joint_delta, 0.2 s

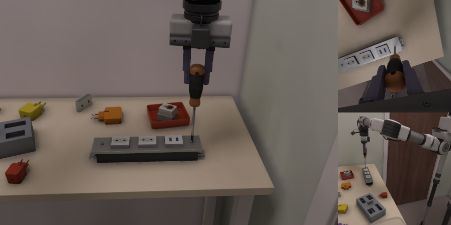R joints -27 105 92 87 75 89 -73, 779 -165 200, 1 1 -100, 23 -97 0, 28. Torso joints 549. Base. Camera 208 -280 474, 81 24 -53, 30 -95 2

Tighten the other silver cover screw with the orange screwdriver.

R500522523500476482198490 B500500500
